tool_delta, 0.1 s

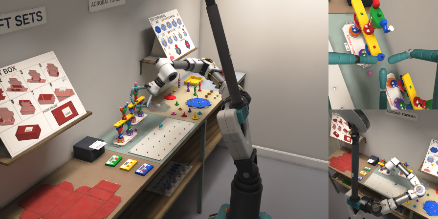R -176 850 1936, -70 71 -5, -26 -18 95, 22, tips 0 -18 166, 15 9 166, -15 8 167. Camera 1002, 0 40 91, 100 0 0

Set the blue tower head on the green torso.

R504500498506475511503t500499501i502501501m499501501
